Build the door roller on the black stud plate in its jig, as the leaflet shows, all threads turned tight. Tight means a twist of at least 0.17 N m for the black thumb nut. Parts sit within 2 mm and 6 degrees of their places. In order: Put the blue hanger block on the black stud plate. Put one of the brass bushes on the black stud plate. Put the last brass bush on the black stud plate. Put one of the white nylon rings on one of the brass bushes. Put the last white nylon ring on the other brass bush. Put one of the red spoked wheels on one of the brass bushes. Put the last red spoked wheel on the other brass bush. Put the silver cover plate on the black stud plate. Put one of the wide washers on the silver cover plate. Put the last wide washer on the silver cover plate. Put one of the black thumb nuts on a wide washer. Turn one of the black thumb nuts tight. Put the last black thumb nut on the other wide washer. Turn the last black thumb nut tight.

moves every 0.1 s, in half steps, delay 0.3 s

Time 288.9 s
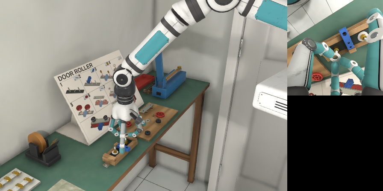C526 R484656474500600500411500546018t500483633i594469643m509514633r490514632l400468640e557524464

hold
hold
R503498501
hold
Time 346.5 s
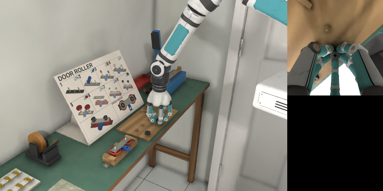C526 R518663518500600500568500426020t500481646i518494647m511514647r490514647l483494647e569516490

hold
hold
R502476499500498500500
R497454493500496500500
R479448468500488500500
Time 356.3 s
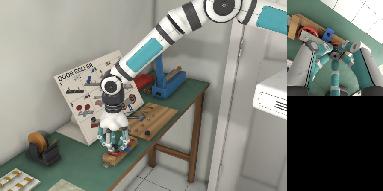C526 R475655459500600500433500426030t500477646i522493647m513519647r487519647l478493647e555528456

R504496498500396500500
R504498498502396499500
R503498501500396500500
R503498501500396500500
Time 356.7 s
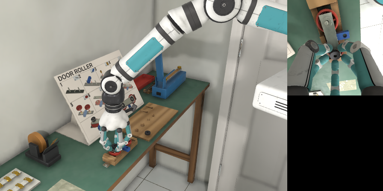C526 R475655459499600500495500400030t500477646i522493647m513519647r487519647l478493647e555528456

R503498501500396500500
R502496499501394502500
R502496499501408502500
R502496499500448500500
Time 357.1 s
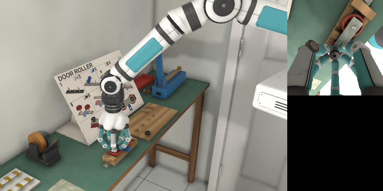C526 R475655459500600500567500426030t500477646i522493647m513519647r487519647l478493647e555528456

R504498500
hold
hold
R502498499500504500500t500502500i497501500m498497500r501498500l502501500
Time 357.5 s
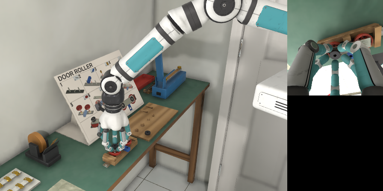C526 R475655459500600500598500480030t500477646i522493647m513519647r487519647l478493647e555528456

R502498499500508500500t500505500i495502500m497495500r503496500l505501500
R502498499500512500500i494502500
R503496501500520500500t500505500i494502499m496495499r503496500l505501500
R504496500500534500500t500499500i498501499m496495499r503496500l505502500
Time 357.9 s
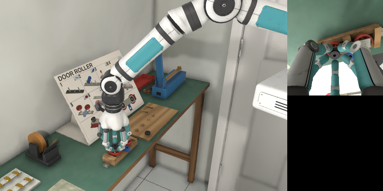C526 R475655459500600500598500479029t500478646i522493647m513518647r487518647l478493647e555528456

R504498500501552502500t500501500i497501499m498498499r501499499l502501499
R502498499501574502500t500505497i493503496m496495496r504495496l506502496
R502498499500592500500t500509496i489504494m493492494r506491494l511503493
R503498501498600501500t500510495i487505493m492490493r506490494l513503493
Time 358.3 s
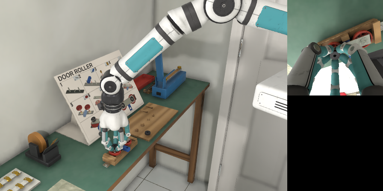C526 R475655459500600500593500463021t500481647i517494648m510514648r489515647l482494648e555528456

R503496501498602501500r506489493
R504496500500602500500r506489494
R504498498500602500500
R502498499500602500500i488503494
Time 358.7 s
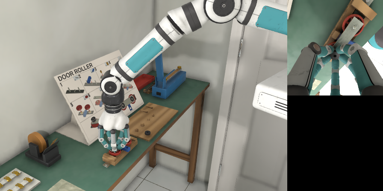C526 R475655459500600500544500410019t500482646i516495647m510513647r490514646l483495646e555528456

R502496499500602500500
R503496501500602500500
R503496501500602500500
R503496501500602500500
